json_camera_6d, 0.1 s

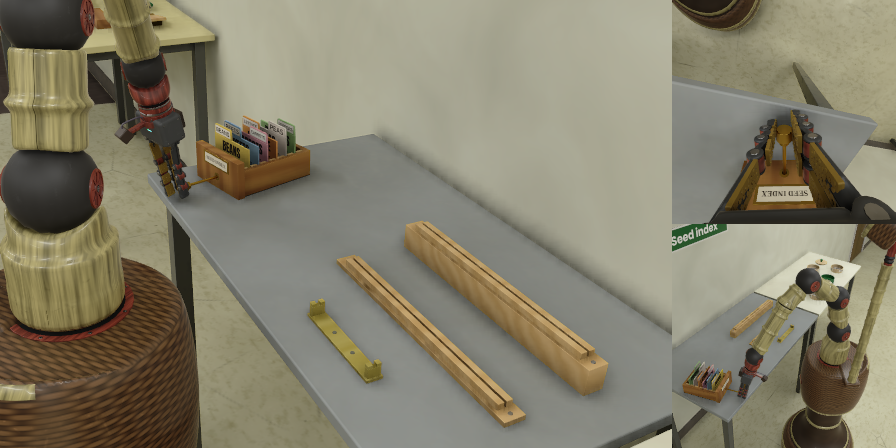R -332 -79 1672, 11 79 60, -70 -37 61, 21. Base. Camera 775, 4 -88 -48
{"arm": {"position": [-0.332, -0.079, 1.672], "rotation": [-0.705, 0.491, -0.511, -0.700, -0.367, 0.613], "gripper": 0.021}, "base": [0.000, 0.000, 0.000]}

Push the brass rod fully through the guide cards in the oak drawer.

{"arm": {"position": [-0.328, -0.080, 1.676], "rotation": [-0.707, 0.484, -0.516, -0.699, -0.369, 0.612], "gripper": 0.000}, "base": [0.000, 0.000, 0.000]}
